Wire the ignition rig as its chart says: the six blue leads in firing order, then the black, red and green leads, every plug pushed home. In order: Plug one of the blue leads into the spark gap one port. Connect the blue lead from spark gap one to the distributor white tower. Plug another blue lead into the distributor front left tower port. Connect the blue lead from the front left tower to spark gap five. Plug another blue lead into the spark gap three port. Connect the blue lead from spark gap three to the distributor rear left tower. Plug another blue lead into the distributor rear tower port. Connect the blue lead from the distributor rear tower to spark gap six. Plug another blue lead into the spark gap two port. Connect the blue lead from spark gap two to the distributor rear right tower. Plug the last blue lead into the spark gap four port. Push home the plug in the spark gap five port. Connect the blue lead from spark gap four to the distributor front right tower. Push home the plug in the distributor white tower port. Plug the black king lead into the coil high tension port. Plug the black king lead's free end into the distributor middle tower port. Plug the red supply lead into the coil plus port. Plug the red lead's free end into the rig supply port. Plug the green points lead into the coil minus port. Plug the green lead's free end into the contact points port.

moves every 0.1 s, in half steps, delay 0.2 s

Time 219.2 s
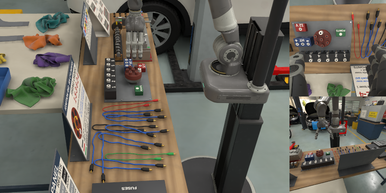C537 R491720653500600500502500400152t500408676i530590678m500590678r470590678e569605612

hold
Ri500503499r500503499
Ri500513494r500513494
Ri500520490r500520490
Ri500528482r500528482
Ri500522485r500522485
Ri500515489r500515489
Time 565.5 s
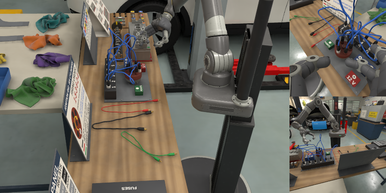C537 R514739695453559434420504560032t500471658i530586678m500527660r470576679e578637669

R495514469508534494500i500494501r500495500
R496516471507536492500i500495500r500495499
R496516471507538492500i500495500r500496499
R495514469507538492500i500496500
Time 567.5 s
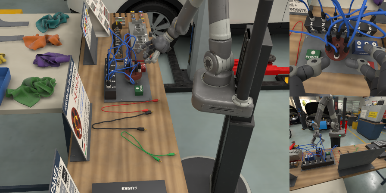C537 R505755676433574492488500599032t500470659i530578678m500525660r470577678e581621636

R480524496
R481524497t500499500
R484522498t500503502
R488518497t500507501
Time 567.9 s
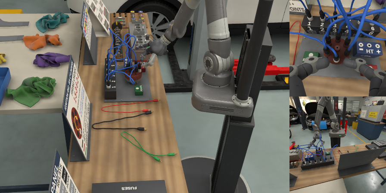C537 R501760676433574492488500599031t500469656i530624658m500523660r470624658e577623640

R490512498t500505500i500500501m500497499r500499500
R495506498t500504500i500501500m500499500r500500499
R497504499t500501500i500499501m500497499r500499500
Rt500503499i500496503m500495498r500497503
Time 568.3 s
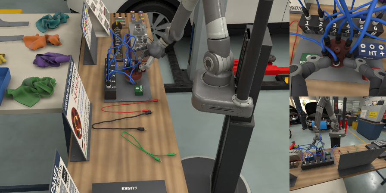C537 R498763676433574492488500599025t500473657i530625657m500522660r470623658e574625644

Rt500501500i500501499m500501500r500501500
hold
Rt500503501m500498502r500502498
Rt500505501i500501499m500496501
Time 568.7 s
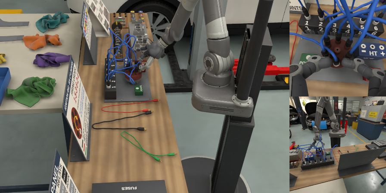C537 R498763676433574492488500599021t500475657i530623658m500519659r470623658e574625645

hold
Rt500501500m500495500
Rt500499500m500495500
Rm500495500
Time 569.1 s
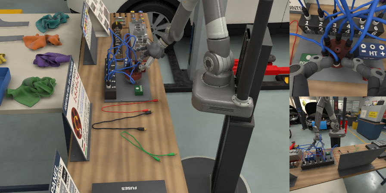C537 R498763676433574492488500599015t500479658i530625657m500517660r470624657e574625645

Rt500503498i500499501m500496497r500499501
R500500500t500508496i500493506m500491494r500496504
Rt500512494m500485490r500493506
Rt500512494i500492506m500484490r500492506
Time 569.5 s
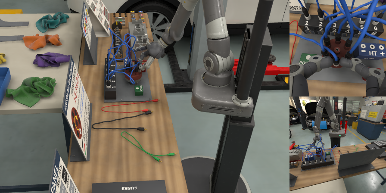C537 R498763676433574492488500599013t500478658i530624657m500514660r470624657e574625645

Rt500513494i500492506m500482490r500492506
Ri500492506m500481489r500492506
Ri500492505r500492505
Ri500492505m500480488r500492505
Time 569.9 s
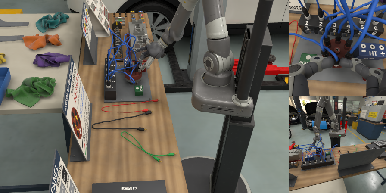C537 R498764676433574492488500599010t500480657i530615665m500514660r470615664e574625645

Rt500513493i500492505m500479487r500492505
Ri500492505r500492505
R500502500t500514492i500492505m500478486r500492505
R500504500i500493504r500491504
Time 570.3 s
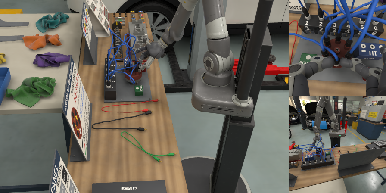C537 R498763676433574492488500599010t500481658i530605671m500514660r470606670e574625645

R500508500t500515492m500476485r500493504
R500514500i500497501m500476484r500495502
R500520500
R500522500t500515492i500498500
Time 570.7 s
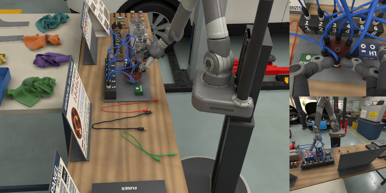C537 R498764676433574492488500599010t500481657i530598675m500514660r470597675e574625645

hold
hold
R501516502
R501510502
R500506500
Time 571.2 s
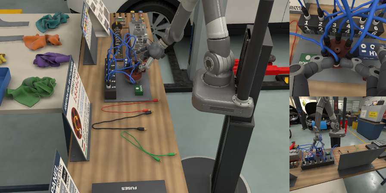C537 R498764676432573492488500599010t500480657i530595676m500514659r470595676e573626646

R500502500
hold
R500502500
hold
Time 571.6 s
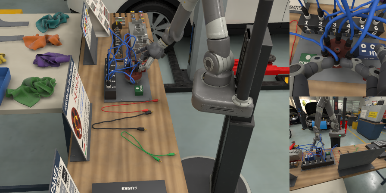C537 R498764676433574492488500599010t500481657i530595676m500514659r470595676e573626645

hold
Rt500508496m500487493
Rt500499500m500499500
Rt500498500m500501500
Rt500497500m500503500
Rt500496500m500504500
Rt500492501i500508496m500510500r500509496
R500500500t500493500i500519490r500519490
Rt500497500i500520488m500506500r500520489
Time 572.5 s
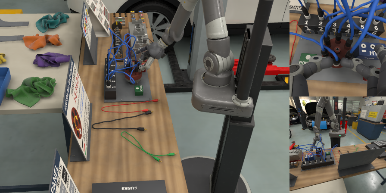C537 R498764676433574492488500599015t500478657i530595676m500516660r470595676e573626645

Ri500516489r500517489
Ri500513490r500512491
R501498502r500508493
R503496501r500506495
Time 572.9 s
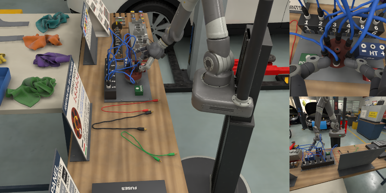C537 R498764676433574492488500599029t500472657i530614665m500524660r470615665e573626645

R506492499i500503498r500503497
R511486500r500505496
R519478503500500496500i500501499
R526470504500500491500
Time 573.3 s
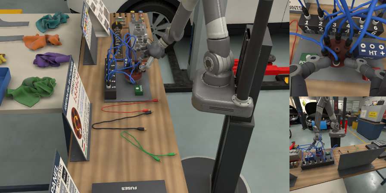C537 R499763676433574492488500599028t500473657i530624658m500524660r470622660e574625644

R531462497501500487500r500501499
R535460491501500482500
R533460485503502477500
R529464481503502472500
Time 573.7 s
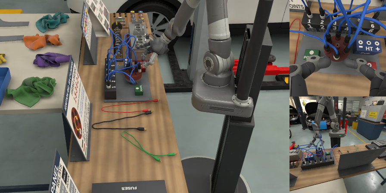C537 R504757676437577492488500599028t500473657i530624657m500524660r470625657e579621636

R522470481502502475500
R514480487501502482500
R506490493501500488500
R501496497
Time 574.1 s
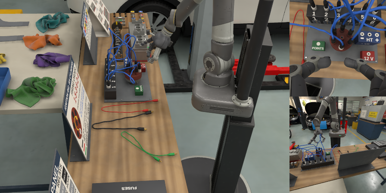C537 R511749672451587495490500600028t500473657i530625657m500524660r470625657e587618621

hold
hold
R504498494498500496500
R507494486500500491500
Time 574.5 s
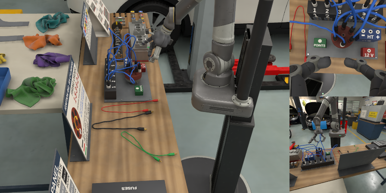C537 R512748671456590496490500600028t500473657i530625657m500524660r470625657e588618619

R509490472502500484500
R514486459503500477500
R516484442503500472500
R516484429502500471500
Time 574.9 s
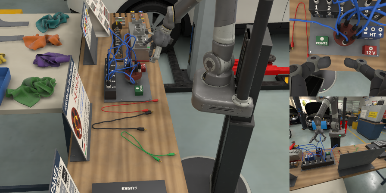C537 R514747668462592496490500600028t500473657i530625657m500524660r470625657e590618616

R514488415501498469500
R512492405502498471500
R509498397503500472500
R505504393502502475500
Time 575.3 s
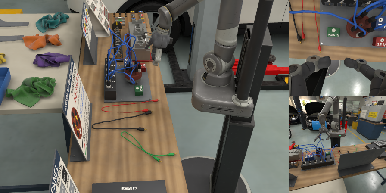C537 R518743653482598498491500600028t500473657i530625657m500524660r470625657e595617607

R500508393499502478500
R498512393498502481500
R496516394499502483500
R495518395500500485500
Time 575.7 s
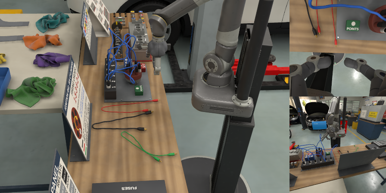C537 R519744631499600501492499600028t500473657i530625657m500524660r470625657e596618604

R491524401499500487500
R483530409500498489500
R476536417501496493500
R468542424502494495500e402518550
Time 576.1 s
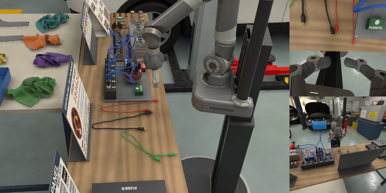C537 R519748608511599502493498600028t500473657i530625657m500524660r470625657e588618609

R465546428503494497500e392528546
R464548430504494498500
R464548430504492498500
R464546430505492498500
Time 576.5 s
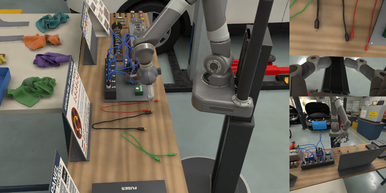C537 R512757591516599506489496599028t500473657i530625657m500524660r470625657e567622619

R467542436505494498500
R470538443504494498500
R480528461
R489518476501498502500
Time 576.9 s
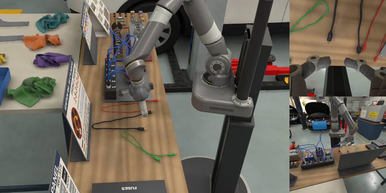C537 R505767576519598511484492598028t500473657i530625657m500524660r470625657e544631618

R496508491
R498500496
hold
hold
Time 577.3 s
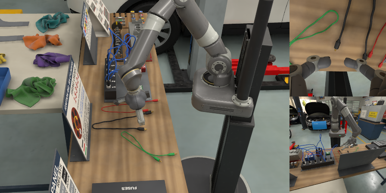C537 R502772570519597513482490598028t500473657i530625657m500524660r470625657e537636614

hold
hold
R499508503502504495500
R499518503503510488500
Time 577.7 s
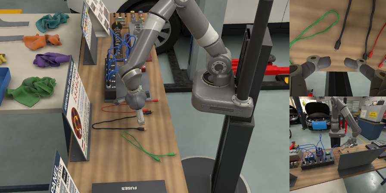C537 R502771570518598513482491598028t500473657i530625657m500524660r470625657e537636614

R497530503502518479500
R496536506502522475500e439554514
R497540508503524472500
R497542508501524473500
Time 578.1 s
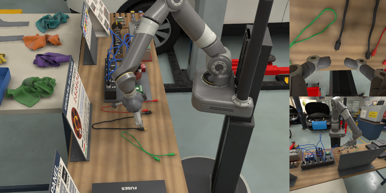C537 R502776571530595512490491599028t500473657i530625657m500524660r470625657e531641614

R499542507500520476500
R501542506501516482500
R500538504500510489500
R499532503
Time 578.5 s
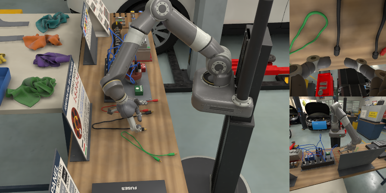C537 R502785572550587507505490599028t500473657i530625657m500524660r470625657e518654617

R499522503
R501512502
hold
hold
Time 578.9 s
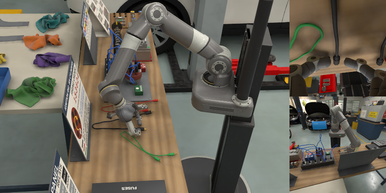C537 R501791573553585505508490599028t500473657i530625657m500524660r470625657e513660617

hold
Rt500505500m500495500
hold
hold
Rt500503500m500495500
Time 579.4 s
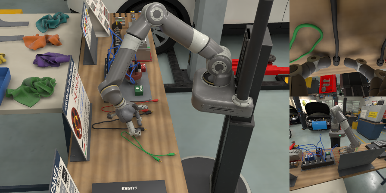C537 R502791573552585505508490599025t500475657i530625657m500523660r470625657e513661617

Rt500503500m500495500
Rm500495500
Rt500503500m500495500
Rt500504500m500495500
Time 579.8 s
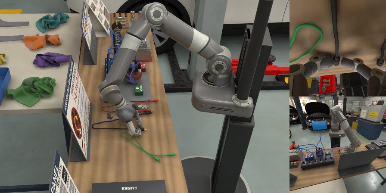C537 R502791573552585505508490599015t500478658i530625657m500517660r470625657e513661617

Rt500504500m500495500
Rt500499500m500499500
Rt500502498i500497502m500495497r500497502
Rt500503498i500495504m500494497r500496504
R502500499t500504498i500495505r500495504
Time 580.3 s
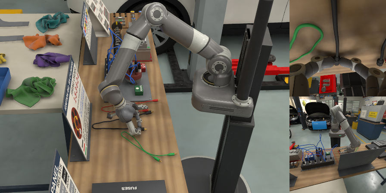C537 R501791573552585505508490599009t500481658i530625657m500513661r470625657e513660617

R500494500m500494497r500495504
R500486500t500505498i500495504m500493497
R499480498i500497502m500492496r500495504e507492506
R501478497t500506498i500497502r500493505
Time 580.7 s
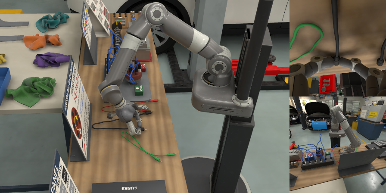C537 R502791573552585505507490599009t500480658i530620661m500513660r470619661e514660617

R500478500t500506497i500493505m500491495r500492506
R500482500t500507497i500492505m500490495r500492505
Ri500492505m500489494r500492505
R500498500t500508496i500492505m500488493r500492505
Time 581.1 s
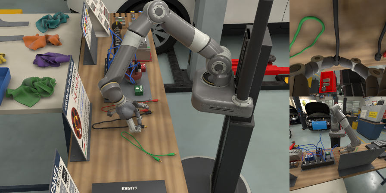C537 R502786572552585505508490599009t500481658i530616664m500513660r470613666e516658618

Ri500492505m500487493r500492505
Ri500492505r500492504
R500496500i500492504
R500488500
